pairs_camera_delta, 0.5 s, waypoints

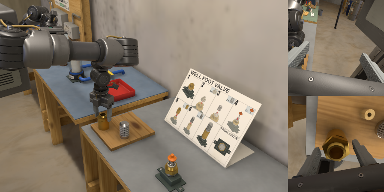R -197 97 1347, -1 88 48, 84 27 -47, 68. L -409 -239 1272, 34 64 -69, -93 12 -35, 110. Camera 1601, 2 -88 -48

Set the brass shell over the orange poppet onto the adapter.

R: position x=+0 y=+0 z=+0 rotation rx=+0.1 ry=+0.5 rz=+0.2 grip=-28 | L: position x=+0 y=+1 z=+0
